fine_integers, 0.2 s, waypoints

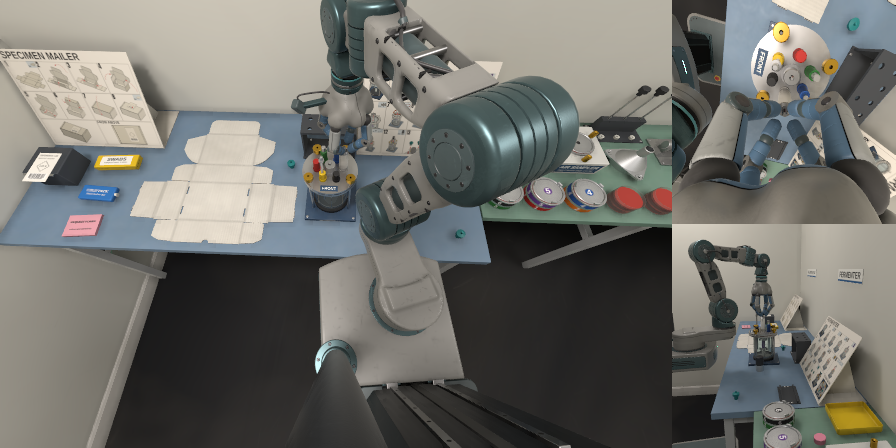R 417 113 278, 0 0 -100, 86 -51 0, 19, tips 0 -19 155, 20 0 156, 0 20 156, -18 0 156. Base. Camera -1 159 754, 40 -2 -92, -6 -100 0
41723,11279,27825,-27340,-15469,22,1927,0,-1875,15504,1975,0,15551,0,1952,15554,-1838,0,15591,0,0,0

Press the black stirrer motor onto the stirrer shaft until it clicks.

41724,11287,28248,-27304,-15476,-7,2699,0,-2291,15703,2275,0,15651,0,2355,15722,-2337,0,15755,4,0,6
